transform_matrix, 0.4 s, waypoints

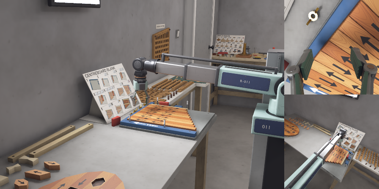R 45 -740 946, 0 0 -100, -62 78 0, 64. Base. Camera 1554 -31 1440, -88 -41 -26, -42 91 0
matrix: -0.783 -0.622 -0.001 0.045 -0.622 0.783 0.001 -0.740 0.000 0.002 -1.000 0.946; gripper: 0.064
base: 0.000 0.000 0.000

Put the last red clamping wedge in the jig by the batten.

matrix: -0.424 -0.906 0.004 0.168 -0.906 0.424 -0.002 -0.791 0.000 -0.004 -1.000 0.942
